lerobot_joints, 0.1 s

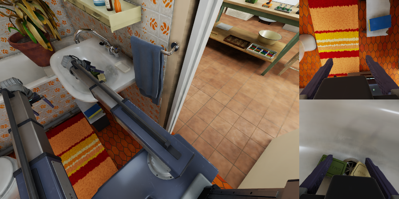R joints -5 149 189 -42 -82 84, 834 -263 756, 20 -65 -73, -97 -26 -4, 80. L joints 0 154 188 0 -90 0, 793 170 692, 0 0 -100, 0 -100 0, 80. Torso joints 441. Camera 15 -50 1383, 44 -40 -80, -68 -74 0
{"right_j1.pos": -4.8, "right_j2.pos": 148.9, "right_j3.pos": 189.1, "right_j4.pos": -42.5, "right_j5.pos": -81.5, "right_j6.pos": 83.9, "right_grip.pos": 100, "left_j1.pos": 0.0, "left_j2.pos": 154.3, "left_j3.pos": 188.3, "left_j4.pos": 0.0, "left_j5.pos": -90.1, "left_j6.pos": 0.0, "left_grip.pos": 100, "t1.pos": 441.1}

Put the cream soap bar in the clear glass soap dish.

{"right_j1.pos": -5.1, "right_j2.pos": 158.7, "right_j3.pos": 198.6, "right_j4.pos": -42.9, "right_j5.pos": -89.6, "right_j6.pos": 90.5, "right_grip.pos": 100, "left_j1.pos": 0.0, "left_j2.pos": 154.3, "left_j3.pos": 188.4, "left_j4.pos": 0.0, "left_j5.pos": -90.1, "left_j6.pos": 0.0, "left_grip.pos": 100, "t1.pos": 441.1}
